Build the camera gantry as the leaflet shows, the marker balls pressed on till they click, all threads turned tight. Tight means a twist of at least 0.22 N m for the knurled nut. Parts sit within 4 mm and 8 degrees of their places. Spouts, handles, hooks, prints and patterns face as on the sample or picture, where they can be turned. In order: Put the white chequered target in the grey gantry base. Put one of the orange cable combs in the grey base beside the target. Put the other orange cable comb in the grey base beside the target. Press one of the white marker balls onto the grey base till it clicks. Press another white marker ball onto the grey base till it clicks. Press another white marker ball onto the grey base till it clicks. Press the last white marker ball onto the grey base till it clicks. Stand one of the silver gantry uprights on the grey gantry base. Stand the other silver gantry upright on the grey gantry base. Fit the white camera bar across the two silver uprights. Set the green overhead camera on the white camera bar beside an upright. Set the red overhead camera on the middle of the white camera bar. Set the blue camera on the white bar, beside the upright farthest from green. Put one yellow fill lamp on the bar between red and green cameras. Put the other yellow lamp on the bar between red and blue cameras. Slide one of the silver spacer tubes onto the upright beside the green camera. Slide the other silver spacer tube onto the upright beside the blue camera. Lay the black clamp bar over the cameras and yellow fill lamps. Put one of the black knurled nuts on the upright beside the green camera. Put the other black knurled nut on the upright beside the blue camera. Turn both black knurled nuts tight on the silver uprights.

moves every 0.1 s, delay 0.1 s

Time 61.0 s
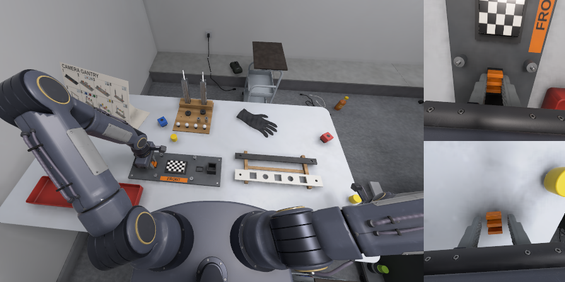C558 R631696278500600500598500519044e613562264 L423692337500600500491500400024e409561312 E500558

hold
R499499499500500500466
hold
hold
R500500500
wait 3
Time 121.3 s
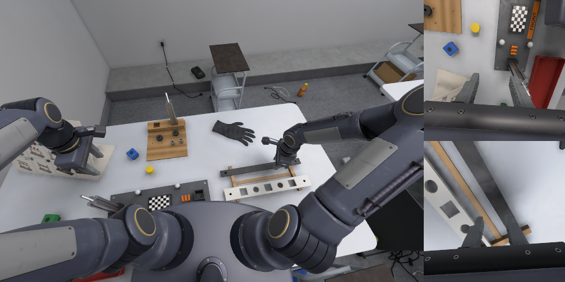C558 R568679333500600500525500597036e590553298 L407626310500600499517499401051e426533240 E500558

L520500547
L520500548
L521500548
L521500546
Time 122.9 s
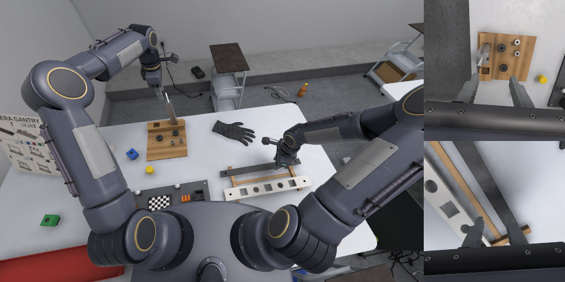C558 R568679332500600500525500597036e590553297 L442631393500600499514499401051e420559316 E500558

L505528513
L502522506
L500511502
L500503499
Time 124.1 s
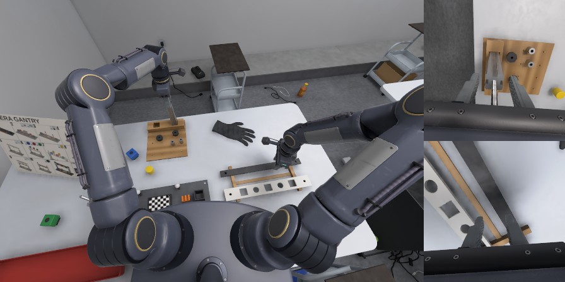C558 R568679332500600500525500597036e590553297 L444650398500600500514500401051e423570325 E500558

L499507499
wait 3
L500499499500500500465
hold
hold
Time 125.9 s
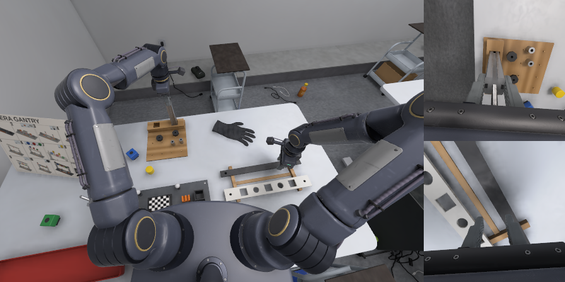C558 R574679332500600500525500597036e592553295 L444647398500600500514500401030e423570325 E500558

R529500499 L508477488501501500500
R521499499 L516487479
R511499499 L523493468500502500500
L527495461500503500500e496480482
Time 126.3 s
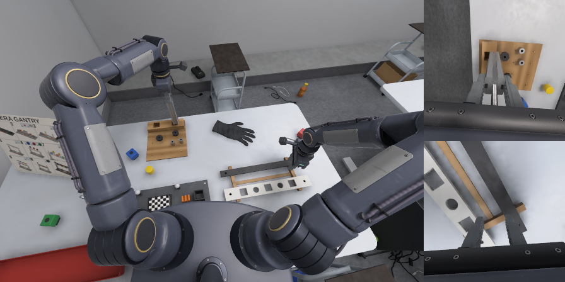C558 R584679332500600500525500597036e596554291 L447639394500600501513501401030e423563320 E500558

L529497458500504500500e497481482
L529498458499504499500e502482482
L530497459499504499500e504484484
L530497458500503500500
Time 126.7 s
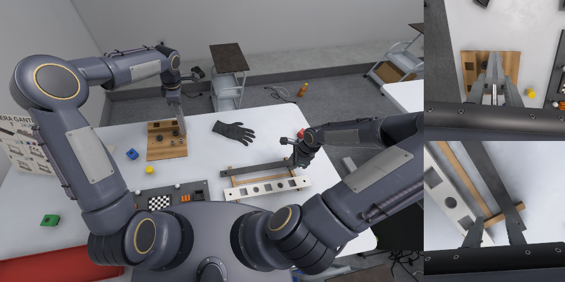C558 R585679332500600500525500597036e596554291 L461638375500600500507500400030e423553312 E500558

L530497458500503500500
L529497458500503500500
L529497457499504500500
L530497457499504500500
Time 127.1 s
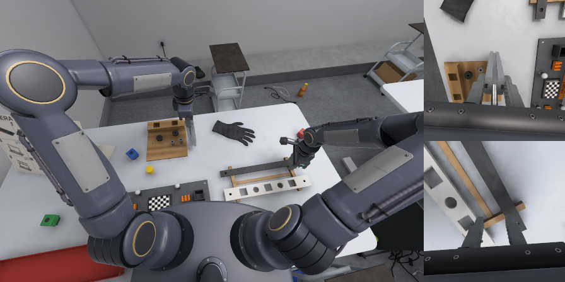C558 R585679332500600500525500597036e596554291 L475637357500600501503501400030e425547305 E500558

L529498459500503500500
L529498459500503500500
L529497459500504500500
L529497459500504500500
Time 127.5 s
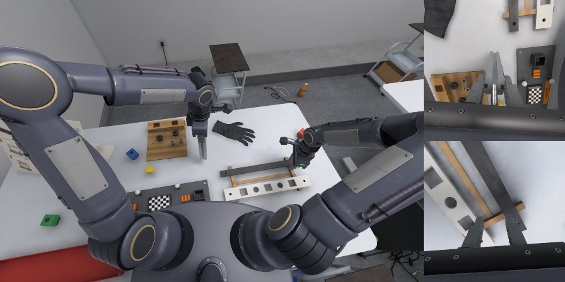C558 R585679332500600500525500597036e596554291 L488637339500600501497501400030e430543300 E500558

L528497461500503499500
L526497463499503499500
L519498471499502500500
L512499480500501500500
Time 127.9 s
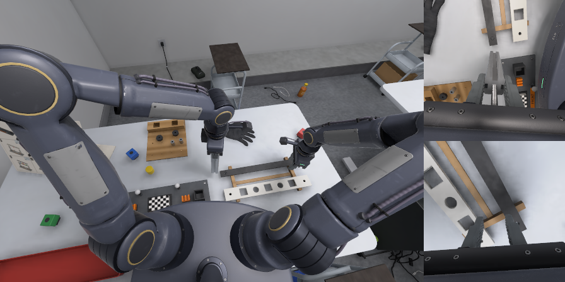C558 R585679332500600500525500597036e596554291 L500636323500600500492500400030e435540297 E500558

L506499490
hold
hold
hold
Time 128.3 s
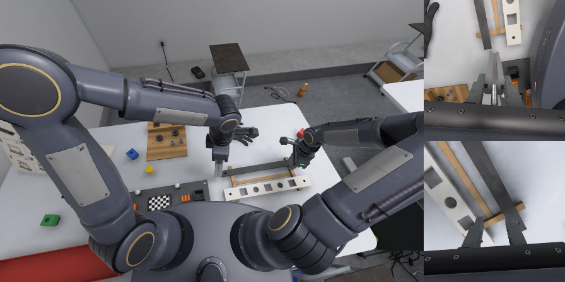C558 R585679332500600500525500597036e596554291 L503636319500600500492500400030e437539297 E500558

hold
hold
B498500505
B491501518
B482502535
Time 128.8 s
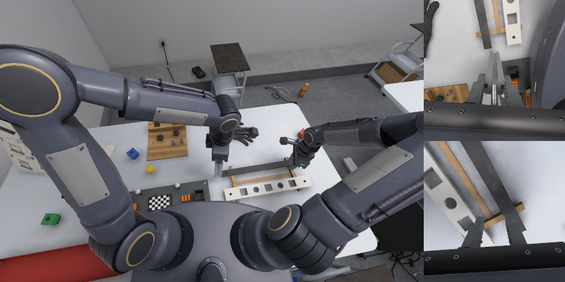C558 R585679332500600500525500597036e596554290 L502636319500600500492500400030e438539297 E500558

B474503550
B470503559
B469503560
B474503551
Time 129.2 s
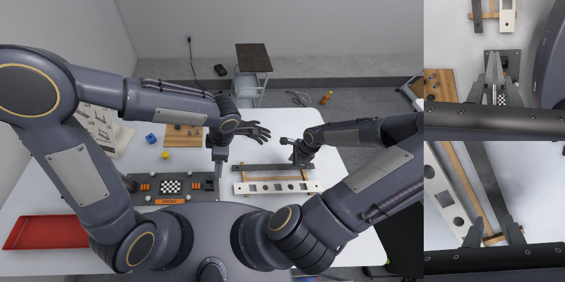C558 R585679332500600500525500597036e598554290 L503636319500600500492501400030e439539300 E500558

B480502540
B490501522
hold
hold
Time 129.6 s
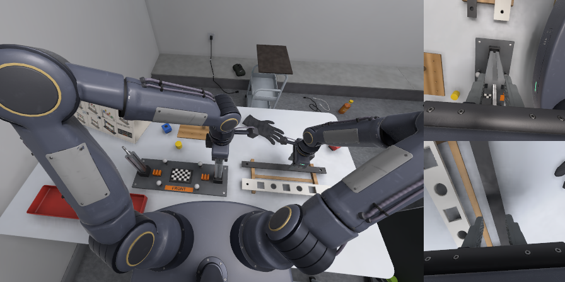C558 R585679333500600500525500597036e596555292 L503636320500600501492501400030e438539298 E500558

hold
hold
hold
L499500499
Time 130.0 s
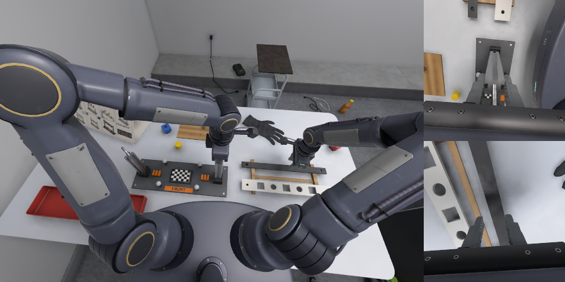C558 R585679332500600500525500597036e596554291 L502636319500600500492500400030e437539297 E500558

L499503499
L499505498500501500500
L500505498
L500504498
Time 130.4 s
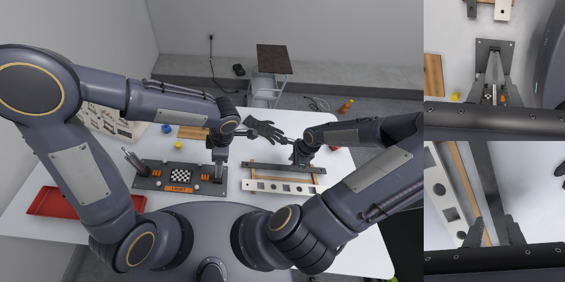C558 R585679332500600500525500597036e596554291 L503638319500600500491500400030e438540297 E500558

L499504498
L499505498499501500500
L500505499
L500504500500500500500
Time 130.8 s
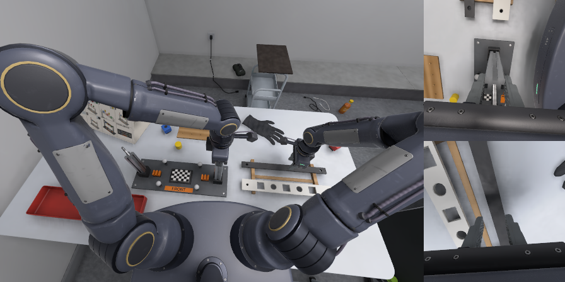C558 R585679332500600500525500597036e596554291 L503640319500600499490499401030e439540299 E500558

L499504499
L499505499
L499505498
L499503499
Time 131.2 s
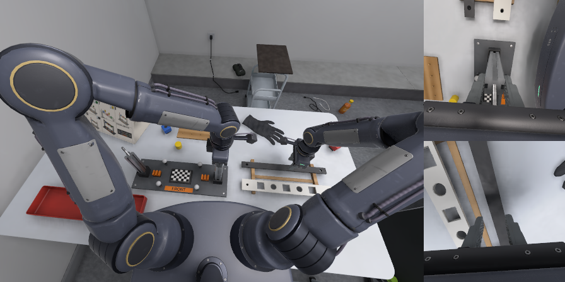C558 R585679332500600500525500597036e596554291 L503643319500600500490500400030e440541300 E500558

hold
L499500499
hold
hold
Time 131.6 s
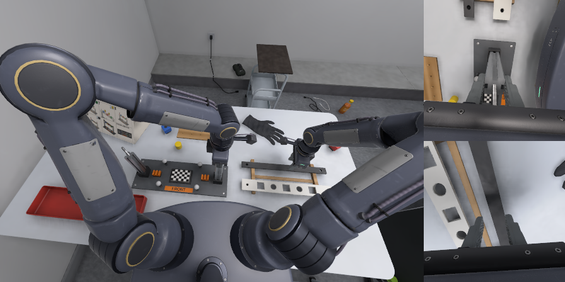C558 R585679332500600500525500597036e596554291 L503644319500600500490500400030e440541301 E500558

hold
L499505498
L499510498
L498513499
L499513499
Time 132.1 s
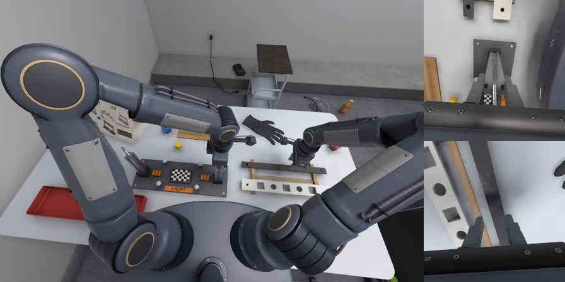C558 R585679332500600500525500597036e596554291 L503646319500600500490500400030e441542302 E500558

L499512499
L499510499
L499506499
hold
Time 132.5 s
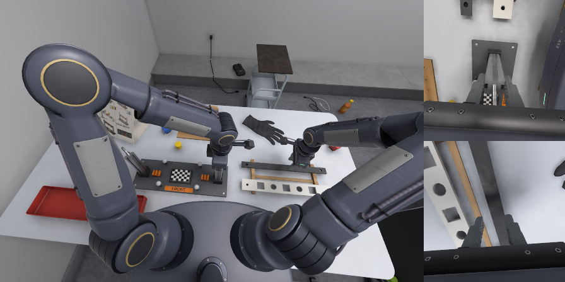C558 R585679332500600500525500597036e596554291 L503652319500600500490500400030e444544304 E500558

hold
R497501491500498500536 L499501499500500500513
R495504481500496500500
R493507471500494500500
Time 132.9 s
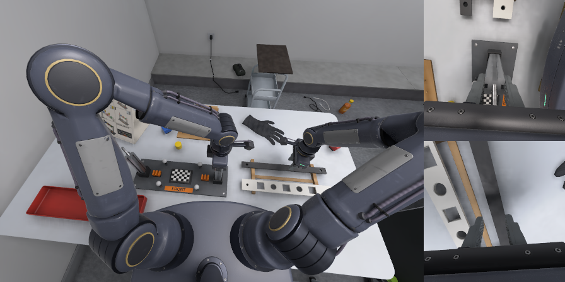C558 R584679331500600500524500597036e596554291 L503652319500600500490500400030e444544305 E500558

R492508465500493500500
R491509462500493499500
R491508464500493499500 L499497499
R492505473500494500500 L498488499
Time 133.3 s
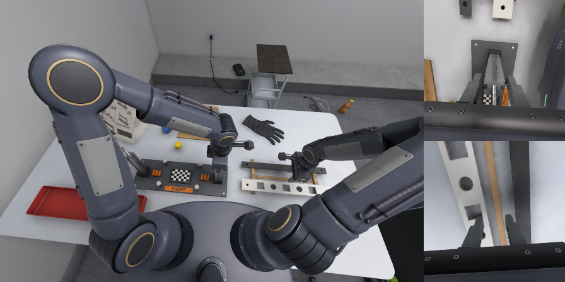C558 R582683317500600500515500599036e594552290 L503653319500600500490500400043e444544305 E500558

R494503481500496500500 L499477499
R497502490 L499466499
L499459499
L496457499
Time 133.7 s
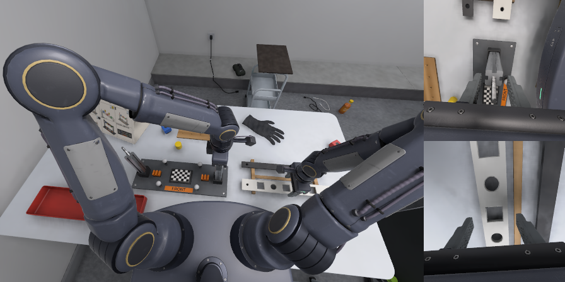C558 R579685309500600500508500600072e593551291 L503644319500600500490500400043e440541301 E500558

L492460499500499500500
R499499499 L481471499500495500500
L470481499500490500500
L458490499500486500500
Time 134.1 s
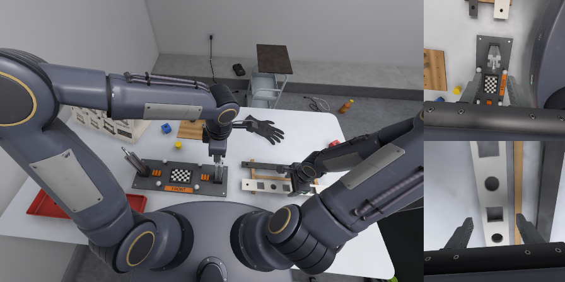C558 R579685309500600500509500600072e593551291 L499628319500600500493500400043e433537291 E500558

L453494499500485500500
L452496499500485500500
L456496500500486500500
L465497499500489500500
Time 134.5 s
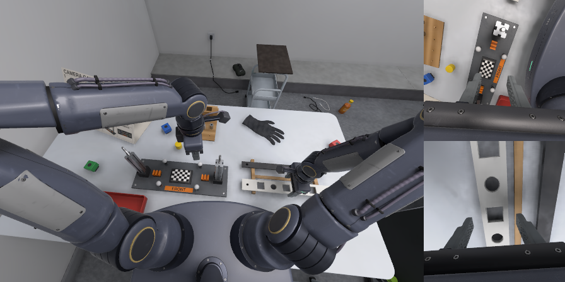C558 R579685309500600500509500600072e593551291 L480624319500600500515500401043e422534276 E500558

L477498499500493500500
L489499499
L496499499
hold
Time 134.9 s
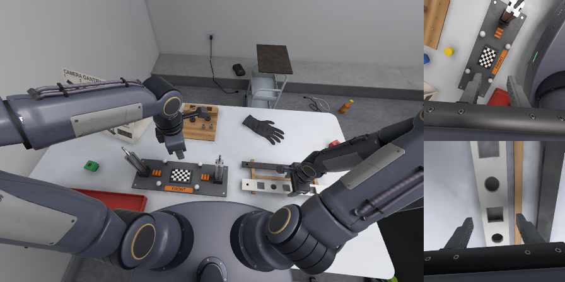C558 R580685309500600500509500600072e593551291 L469624319501600500526500404043e419534267 E500558

hold
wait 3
R501500499
hold
R500499499
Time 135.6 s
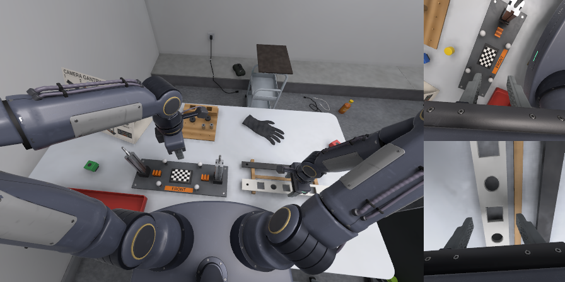C558 R580685309500600500509500600072e593552291 L469623319501600500526500403043e418534267 E500558

hold
hold
R500510500
R499520500
R499523500
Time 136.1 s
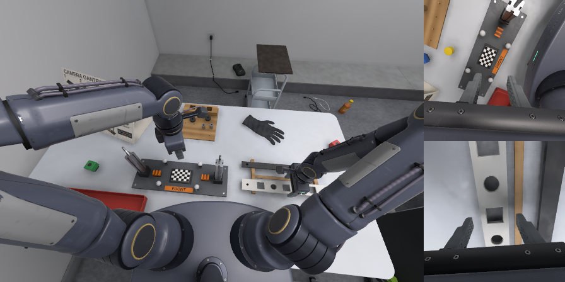C558 R580688309500600500509500600072e593553293 L469623319501600500526500403043e419534268 E500558

R499520500500500501500
R499511499
hold
hold
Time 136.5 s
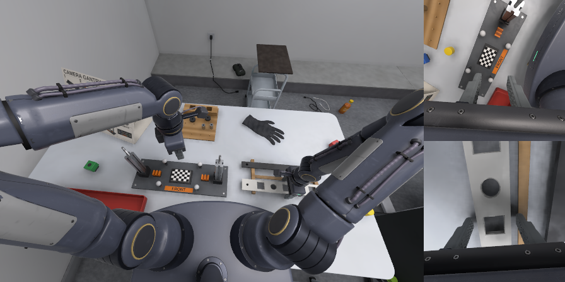C558 R579695309499600500509500600072e594560301 L469623319501600500526500403043e418534267 E500558

hold
R500500499500500500466
hold
hold
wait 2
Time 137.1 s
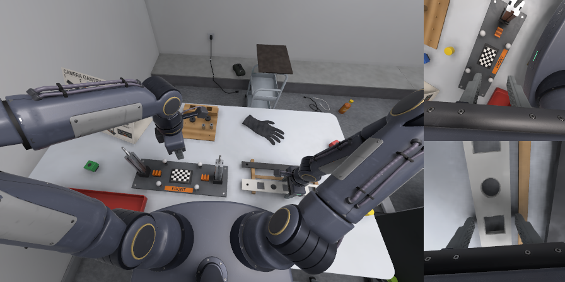C558 R580695309499600500509500600061e595560301 L469623319501600500526500403043e418534267 E500558

hold
hold
hold
R498487500 L487499498
R497473502500500499500 L473499497
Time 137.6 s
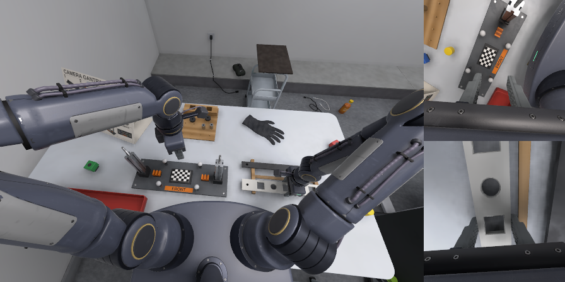C558 R579695309499600500509501600051e594560301 L469623319501600500526500403043e418534267 E500558

R493460504 L459498496
R488453505 L451498495500500501500
R486449506 L447498494
R485447507 L445499493
